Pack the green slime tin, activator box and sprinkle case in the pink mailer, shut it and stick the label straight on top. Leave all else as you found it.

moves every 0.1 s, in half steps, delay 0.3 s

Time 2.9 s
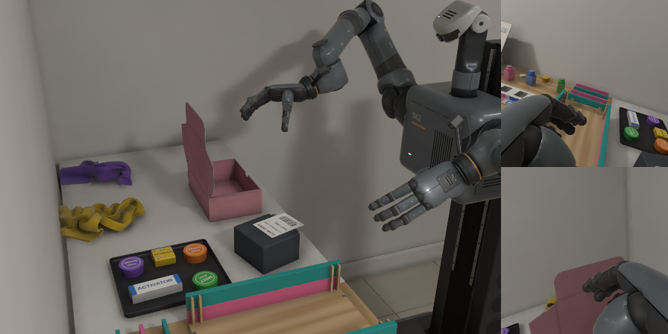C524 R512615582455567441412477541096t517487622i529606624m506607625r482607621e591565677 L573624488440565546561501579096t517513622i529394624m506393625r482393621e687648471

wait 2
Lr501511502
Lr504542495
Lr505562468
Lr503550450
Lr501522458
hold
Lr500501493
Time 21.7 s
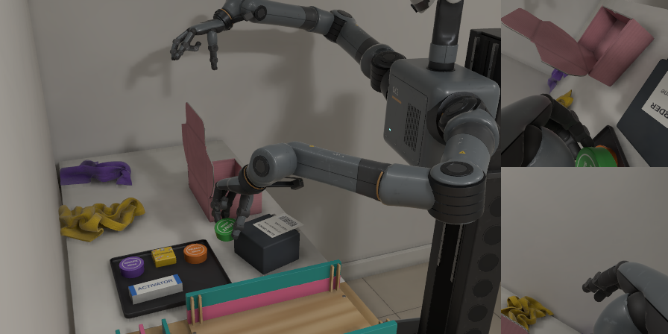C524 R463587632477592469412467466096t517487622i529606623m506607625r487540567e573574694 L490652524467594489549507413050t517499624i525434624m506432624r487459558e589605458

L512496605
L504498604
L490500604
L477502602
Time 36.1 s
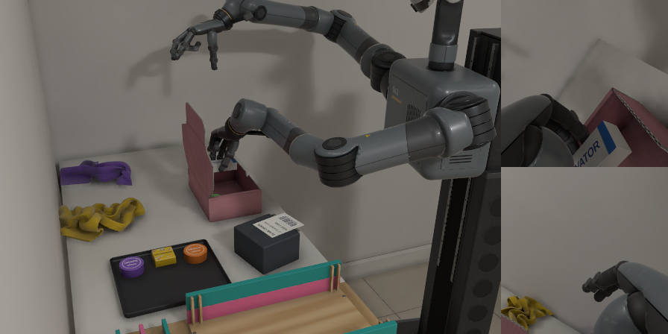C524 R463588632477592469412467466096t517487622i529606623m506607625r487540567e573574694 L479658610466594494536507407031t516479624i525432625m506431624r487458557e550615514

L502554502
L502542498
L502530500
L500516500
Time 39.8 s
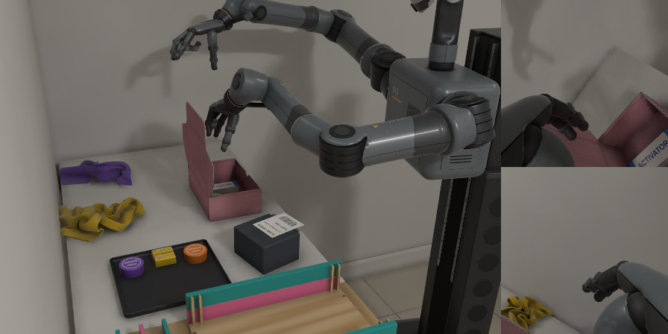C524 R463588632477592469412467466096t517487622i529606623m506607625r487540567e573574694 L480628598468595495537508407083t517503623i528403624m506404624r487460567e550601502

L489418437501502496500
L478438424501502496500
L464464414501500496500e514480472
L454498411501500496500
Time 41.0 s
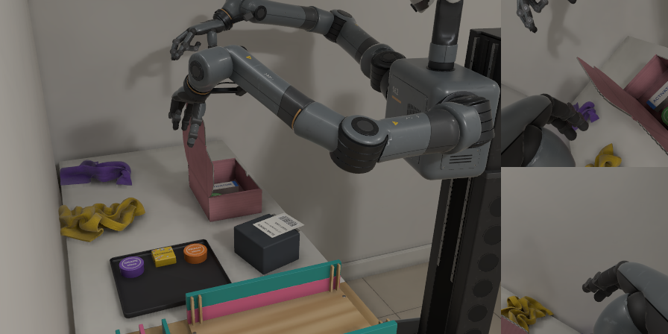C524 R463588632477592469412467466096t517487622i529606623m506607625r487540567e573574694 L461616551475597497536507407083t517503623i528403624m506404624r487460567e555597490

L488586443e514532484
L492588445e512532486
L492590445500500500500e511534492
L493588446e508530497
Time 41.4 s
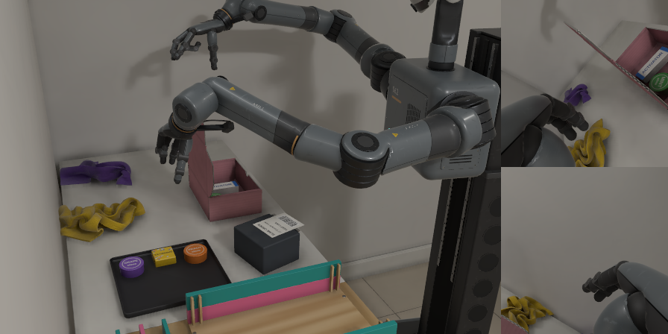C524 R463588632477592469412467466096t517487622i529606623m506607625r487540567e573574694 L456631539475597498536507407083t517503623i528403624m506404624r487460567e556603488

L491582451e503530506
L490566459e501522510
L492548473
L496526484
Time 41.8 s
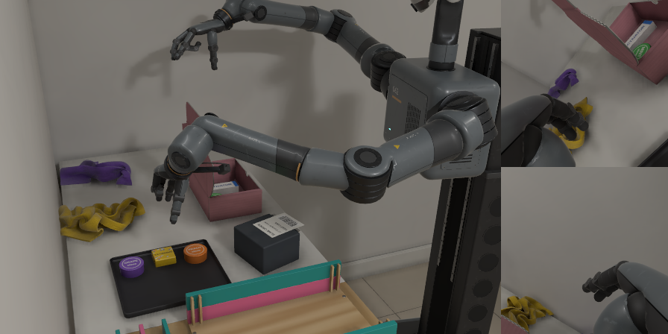C524 R463588632477592469412467466096t517487622i529606623m506607625r487540567e573574694 L454650527475597498536507407083t517503623i528403624m506404624r487460567e558610487

hold
hold
hold
L498518498t500494500i499506500m500505500
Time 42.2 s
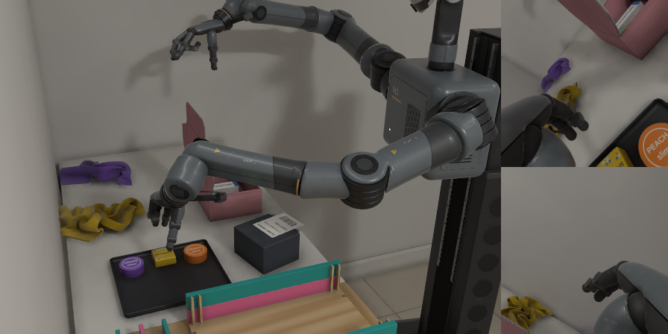C524 R463588632477592469412467466096t517487622i529606623m506607625r487540567e573574694 L452661520475597498536507407083t517503623i528403624m506404624r487460567e558614489

L497536496
L498548498t500495500i499506500m500505500
L498546500t500495500i499506500m500505500
L500540500t500495500i499506500m500505500
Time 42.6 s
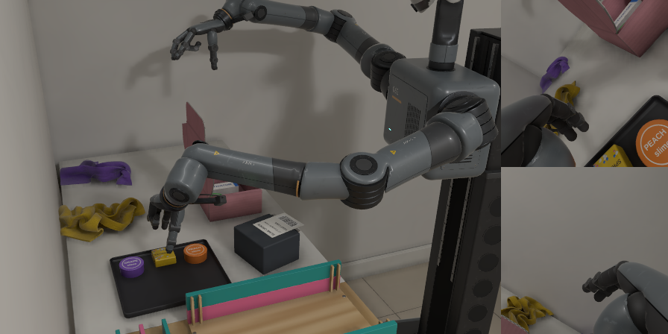C524 R463587632477592469412467466096t517487622i529606623m506607625r487540567e573574694 L452664520475597498536507407077t517500624i528407624m506406624r487460567e557614489

L502532500t500495500i499506500m500505500
L502518500t500495500i499506500m500505500
Lt500495500i499505500m500505500
Lt500495500i500505500m500505500
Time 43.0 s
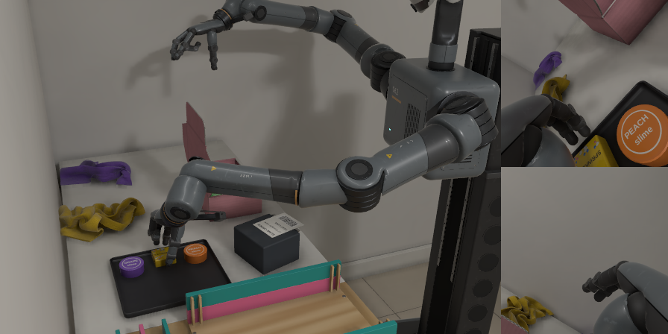C524 R463588632477592469412467466096t517487622i529606623m506607625r487540567e573574694 L451673520475597498536507407064t517494624i527415624m506413624r487460567e557618493

Lt500496500i500505500m500505500
Lt500496500i500505500m500505500
Lt500496500i500505500m500505500
Lt500501500i500499500m500505500
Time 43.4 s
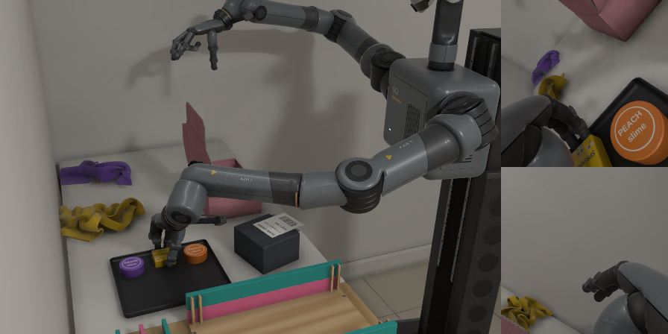C524 R463588632477592469412467466096t517487622i529606623m506607625r487540567e573574694 L452675520475597498536507407052t517488624i526421624m506419625r487460567e557618493

Lt500498500i500501500m500501500
Lt500493500i500502500m500501500r500500499
Lt500488499i500505500m500503499r500500497
Lm500504499
Lt501488499i499507499m500506499r500500497
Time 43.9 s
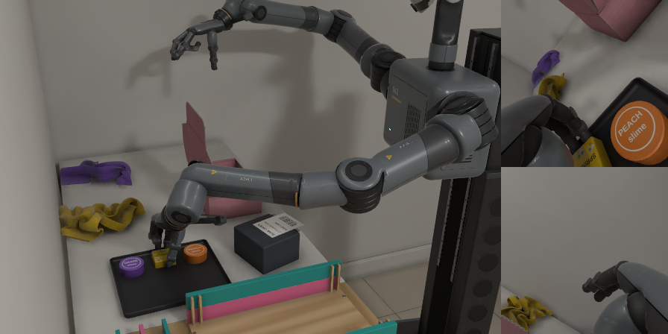C524 R463588632477592469412467466096t517487622i529606623m506607625r487540567e573574694 L452675520475597498536507407048t517488624i526423625m506423625r487460567e557618493

L500496500r500500497
L500474500r500500497
L500448500r500500497
L502428500
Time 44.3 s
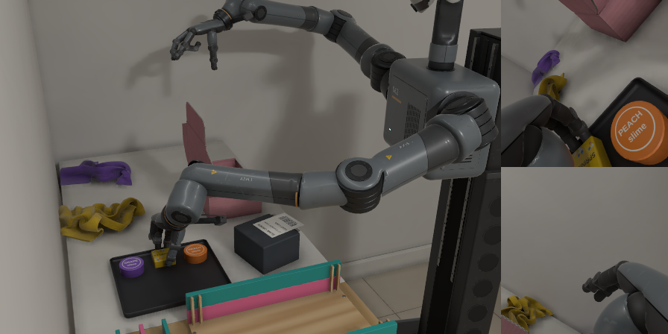C524 R463588632477592469412467466096t517487622i529606623m506607625r487540567e573574694 L452675520475597498536507407046t517486624i526424625m506423625r487460563e557618493

L506418503r500499497
L519414509e515470460
L537420519
L560436528r500499499
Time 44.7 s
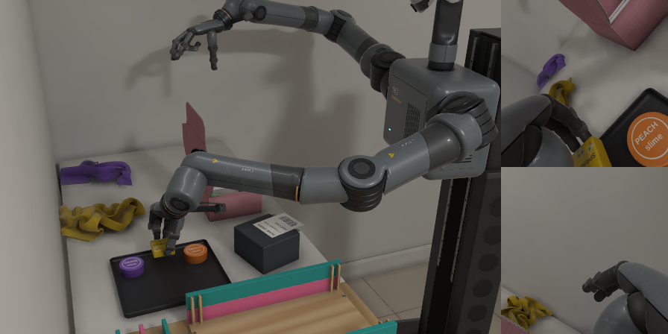C524 R463588632477592469412467466096t517487622i529606623m506607625r487540567e573574694 L452663520475597498536507407046t517486624i526424625m506423625r487460560e558614489

L580452536
L588462539
L590466542
L589466546e546486455
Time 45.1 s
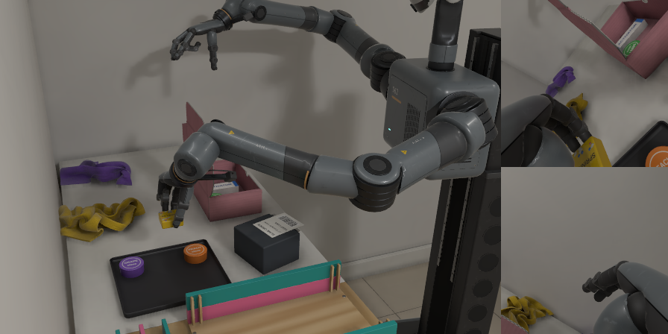C524 R463588632477592469412467466096t517487622i529606623m506607625r487540567e573574694 L459648524475597497536507407046t517486624i526424625m506423625r487458557e563611480

L587468549
L582474557
L576480568
L563488580
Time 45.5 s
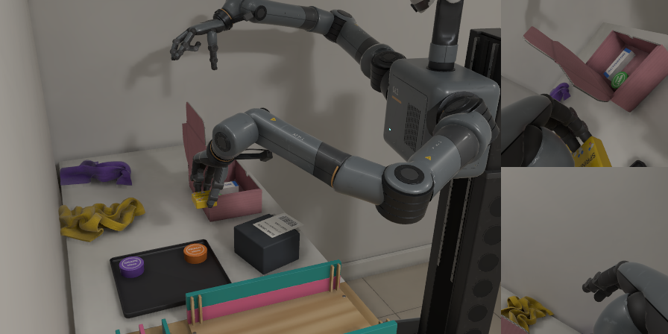C524 R463588632477592469412467466096t517487622i529606623m506607625r487540567e573574694 L481639534474597497536507407046t517486624i526424625m506423625r487458557e576609466

L551500590
L533508598
L522514602
L514520601
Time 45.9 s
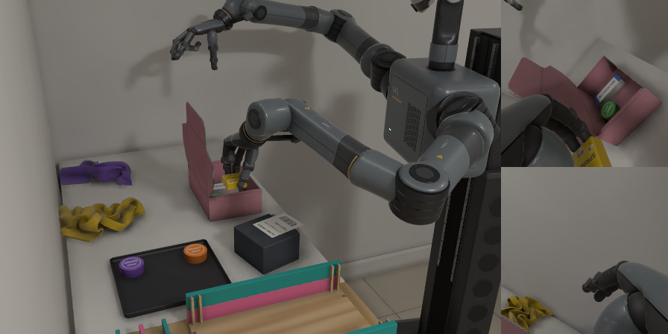C524 R463587632477592469412467466096t517487622i529606623m506607625r487540567e573574694 L495636547474597497536507407046t517486624i526424625m506423625r487458557e578609465

L508524602500502500500
L501530599
L491534594
L471544581
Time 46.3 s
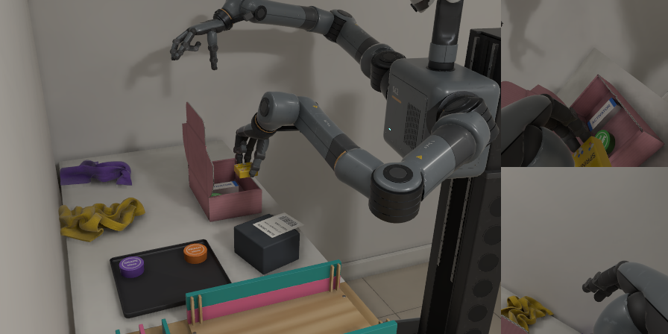C524 R463588632477592469412467466096t517487622i529606623m506607625r487540567e573574694 L501639569475597498536507407046t517486624i526424625m506423625r487458557e569612474

L456548564e468512563
L456544544
L463534527
L479518511
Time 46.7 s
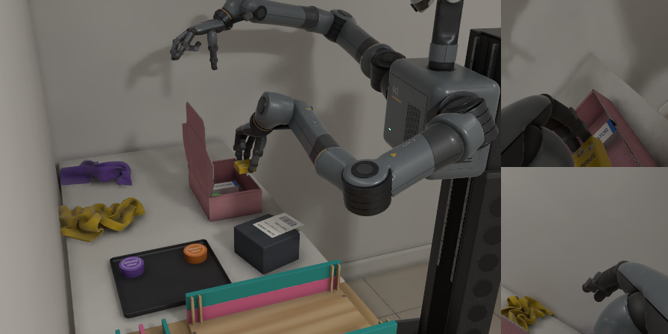C524 R463588632477592469412467466096t517487622i529606623m506607625r487540567e573574694 L499646589476597498535507407046t517486624i526424625m506423625r487458557e559617489

L494506501
Lt502488498m500506498r500499499
hold
L500502500
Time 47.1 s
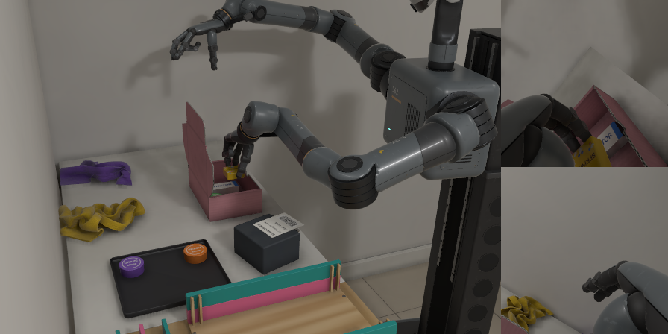C524 R463588632477592469412467466096t517487622i529606623m506607625r487540567e573574694 L491654596476597498535507407046t517486624i526424625m506423625r487458557e555618497

L503518506500498500500
L505538509
L503556508500498500500
L500564502
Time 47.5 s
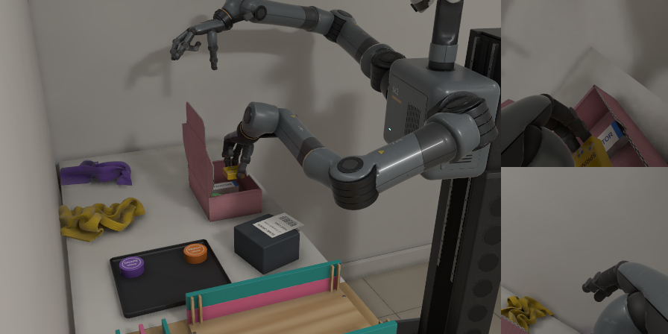C524 R463588632477592469412467466096t517487622i529606623m506607625r487540567e573574694 L491654596475597498535507407046t518486623i526424625m506424624r486457556e555619497

L502560500
L502552500
L500540498
L502530500
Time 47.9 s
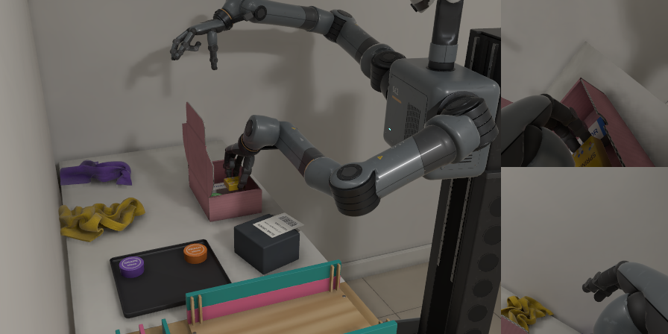C524 R463588632477592469412467466096t517487622i529606623m506607625r487540567e573574694 L492665598476597498537507407046t518486623i526424625m506424624r486457556e557624499

L502516500
hold
hold
hold
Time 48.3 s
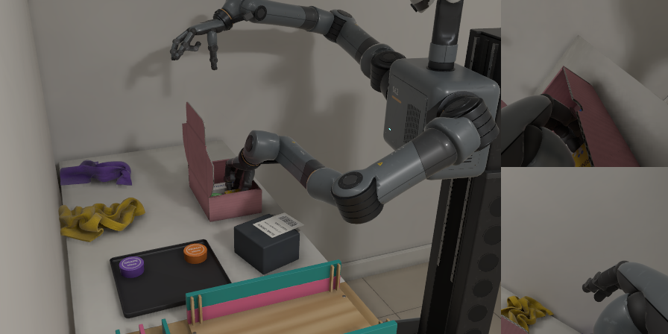C524 R463588632477592469412467466096t517487622i529606623m506607625r487540567e573574694 L492674597475597498537507407046t518486623i526424625m506424624r486457556e559629500

R499500496
R501502490502498500500
R504504485502496500500e490512499
R504504483504496499500e486522500
R504508483504496499500e484526500
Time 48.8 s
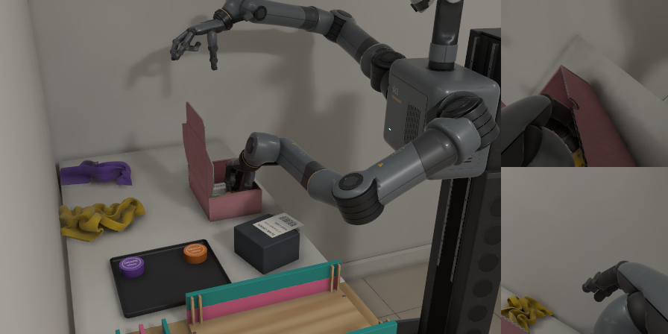C524 R463588631477592469412467465096t517487622i529606623m506607625r487540567e573574694 L492675597475597498537507407046t518486623i526424625m506424624r486457556e559629499

R506508485502494500500e484530500 Lt500488499m500505499
R507508491502496500500e486536502
R508506499e486540502
R507504507e490544503
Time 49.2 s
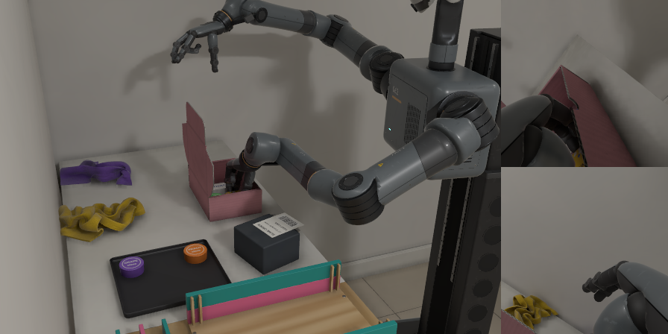C524 R464589628478593471413468462096t517487622i529606623m506607625r487540567e570578694 L492675597475597498537507407046t518486623i526424625m506424624r486457556e559629499

R507504519498500500500e499544506
R508504527496504501500e501544506
R509504533496506499500e509542509
R507504535496506499500e509536507
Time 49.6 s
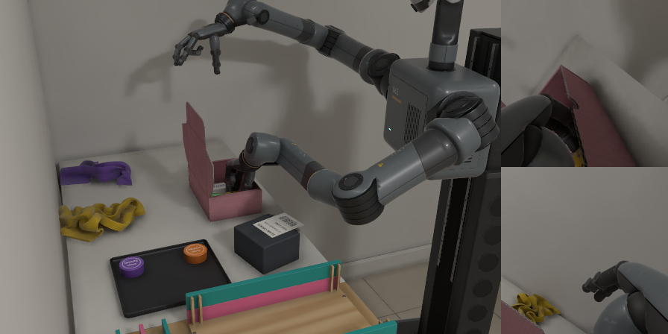C524 R466590629479593471414468461096t517487622i529606623m506607625r487540567e568589695 L492675597475597498537507407046t517486624i526425625m506423624r486457556e559629499

R505502534498506500500e507528505
R505502525500506500500e507524505
R504500518500504500500e507512505
hold
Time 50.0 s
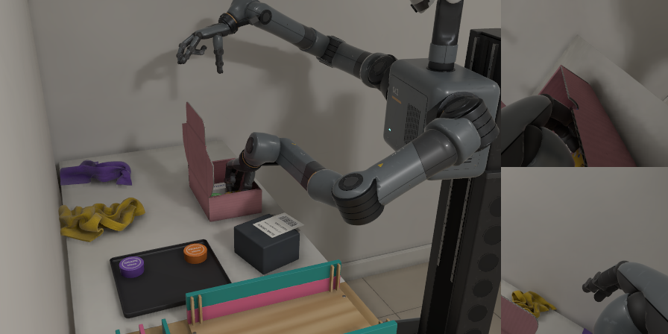C524 R467591636478592469412467465096t517487622i529606623m506607625r487540567e570595697 L492675597475597498537507407046t517486624i526425625m506424624r486457556e559629499

R500500500
hold
hold
Rt500502501i500499501m500498500 Lt501490499i500505499m500504499
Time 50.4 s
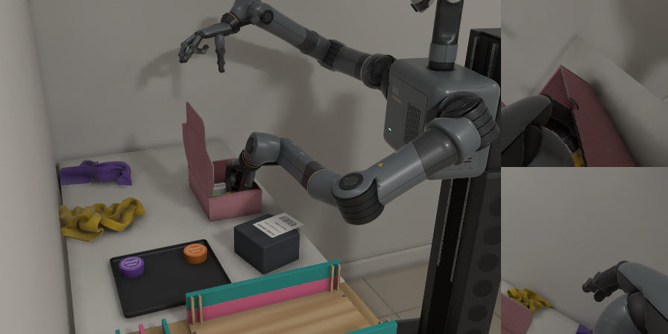C524 R468591639477592469411467468096t517487622i529606623m506607625r487540567e571598697 L492675597475597498537507407046t517486624i526425625m506423624r486457556e559629499

Rt500507502i499493501m500493500 Lt500496500i500502500m500502500
R500500500t500511502i499488501m500488500 Lt500501500i500499500m500499500
Rt500510501i499486500m500488500 Lt500501500i500499500m500499500
Rt500512500i499488500m500488500 L498500500t500501500i500498500m500498500
Rt500510500i499488500m500488500 Lt500502500i500498500m500497500
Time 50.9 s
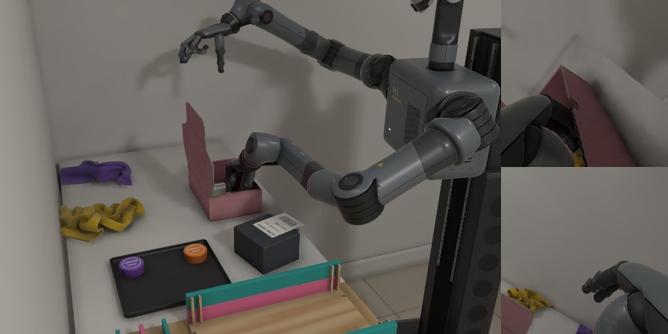C524 R468591639477592470411467467093t517492623i528600625m506602625r487540567e571598697 L492675597475597498537507407047t517487624i526424625m506423625r486457556e559629499

Rt500510500i499488500m500488500 L500500500t500504500i500495500m500495500r500500501
Rt500511500i500495500m500490500 Lt500505500i501492500m500491500r500501505
Ri500496500m500495500 Lt500503500m500491500
Rt500500499i500497500 Lr500501505
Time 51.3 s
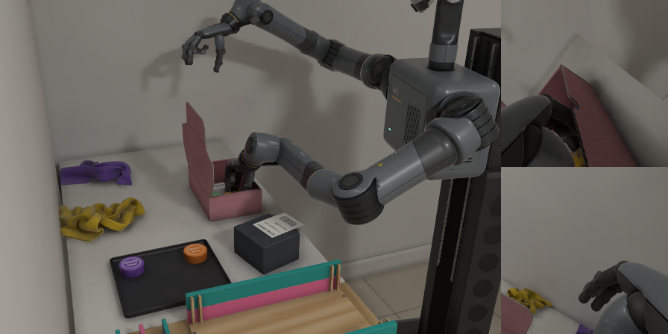C524 R468591639477592470411467467065t517505624i527586625m506588625r487540567e571598697 L492675597475597498537507407050t517489624i526422625m506421625r486457556e559629500

Rt500510498i499491499m500493498r500500498 Lm500499500r500501505
Rt500502500i500499500m500499500r500500501 Lm500502500r500501504
Ri500502500r500500501 Lr500501503
Lr500501502
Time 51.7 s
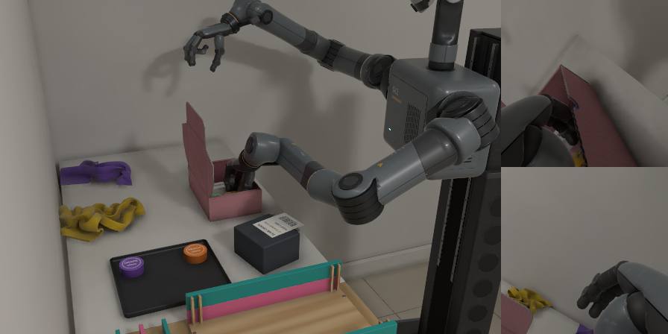C524 R467591639477592470411467467048t517514624i526578625m506579625r487540567e571598697 L492675597475597498537507407063t517493624i527415625m506412625r487458561e559629500

R500500498 L500498500
R499506480 L500488500
R498512456 L500476500
R496518428 L500460498
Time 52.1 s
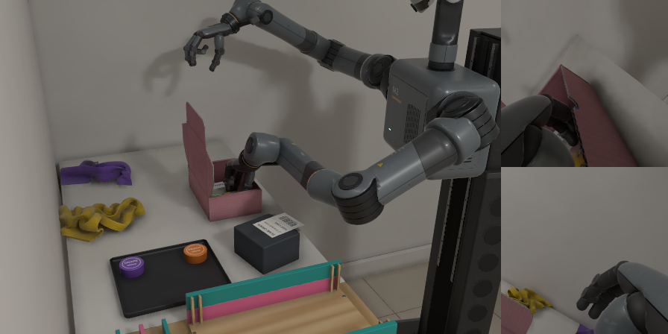C524 R467591639477592470411467467045t517516624i526577624m506578625r487540567e571598697 L492675597475597498537507407062t517493624i527414625m506413625r487460566e559629500

R496524410 L500446498
R494528400 L500428500500498500500
R494528398 L500414500500496500500
R495528400 L510426499506488501500e494472487
